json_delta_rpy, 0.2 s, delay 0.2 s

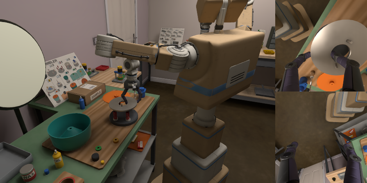R 317 -350 1156, 0 0 -100, 0 100 0, 126, tips 0 -74 146, 0 74 147. L 304 314 973, 1 1 -100, 40 92 2, 50, tips 0 33 146, 0 -34 146. Base. Camera -452 829 1495, 72 -53 -45, -60 -80 -1

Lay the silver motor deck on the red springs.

{"left": {"position": {"x": 0.2, "y": 0.2, "z": -7.2}, "grip": 0.28}}
